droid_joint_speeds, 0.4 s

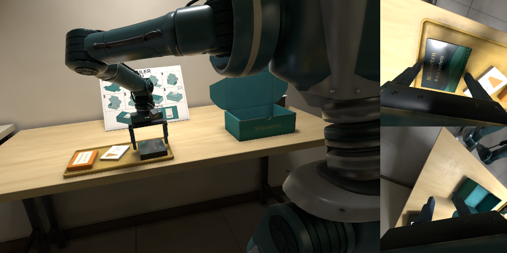R joints 93 63 -99 87 107 -78 -24, 490 -337 176, 0 27 -96, -71 68 19, 45. L joints 83 64 -109 91 87 -65 32, 448 392 38, 0 0 -100, -7 100 0, 106. Torso joints 405. Base. Camera -395 394 380, 93 -17 -33, -21 -97 -8

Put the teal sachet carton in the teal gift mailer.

[0.00, 0.00, 0.00, 0.00, 0.00, 0.00, 0.00, 0.59, -0.05, -0.03, -0.01, -0.04, -0.01, 0.05, 0.00, 0.04, 0.000, 0.000, 0.000, 0.000]
